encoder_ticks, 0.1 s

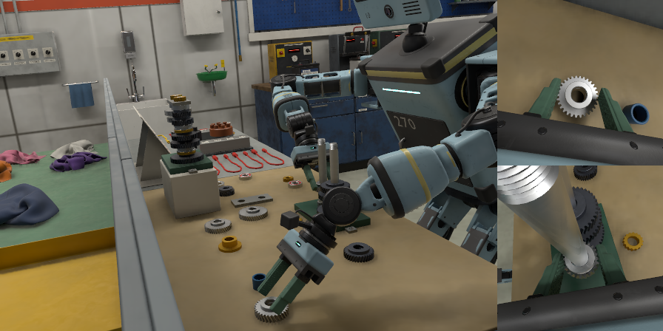R joints 118 34 -106 114 -88 31 -13, 437 24 87, 2 71 -71, 100 -2 1, 46. L joints 111 47 -104 65 -114 29 38, 745 414 33, 71 0 -70, 1 -100 1, 56. Torso joints 391. Base. Camera 969 1089 475, -28 -92 -26, -95 31 -8
3388,2431,847,3350,1046,2406,1900,46,3306,2581,861,2786,755,2376,2478,56,391,0,0,2048

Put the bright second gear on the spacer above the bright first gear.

3384,2435,850,3350,1054,2405,1893,34,3304,2580,861,2786,753,2374,2480,56,391,0,0,2048
